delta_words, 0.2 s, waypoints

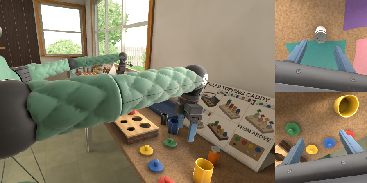R 195 306 524, 0 100 0, 13 0 -99, 82. L -132 326 1480, 0 100 0, 13 0 -99, 65. Base. Camera 1235, 1 29 96, 100 -5 0

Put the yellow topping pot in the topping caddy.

R right 32 down 13 near 50 tipaway 0 L right 1 away 1 tipaway 0
